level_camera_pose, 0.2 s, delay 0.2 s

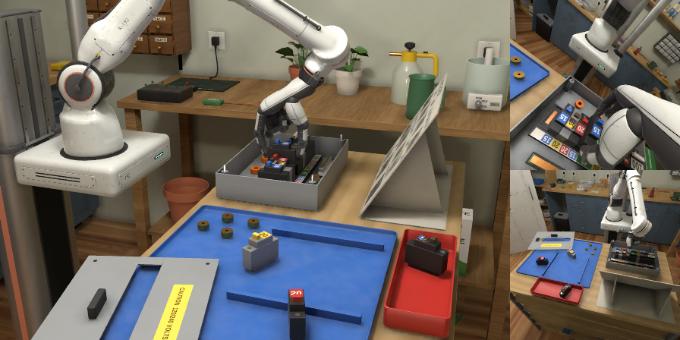R 63 502 1439, 7 100 -1, -94 6 34, 46, tips 22 21 177, 22 111 178, 9 64 89, -14 61 79, -31 59 72. Base. Camera 599, -1 36 93, 100 2 0
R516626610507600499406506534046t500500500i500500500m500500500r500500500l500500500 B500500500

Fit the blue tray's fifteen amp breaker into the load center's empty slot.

R516629610507600499406506534031t502537492i504464492r500500499l501500500
